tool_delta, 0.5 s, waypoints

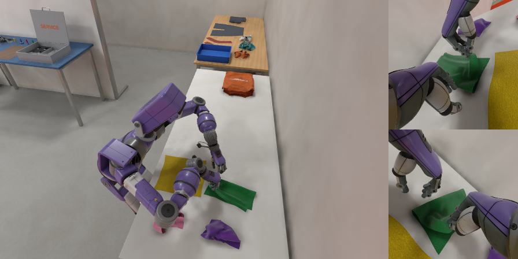R 123 1087 769, 0 100 0, 100 0 2, 0, tips 15 48 122, 22 54 126, 5 47 123, -12 47 122. L 156 1103 894, 0 100 1, -55 -1 84, 31, tips 15 -24 124, 21 -70 125, 4 -70 125, -12 -71 122. Base. Camera 1956, 1 66 75, 100 -2 0

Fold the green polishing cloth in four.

R534509492500500495500t504525485i497477489m500495497r500500500 L500500500500500500501t500501500i500499500m500500500r500500500 B500500500
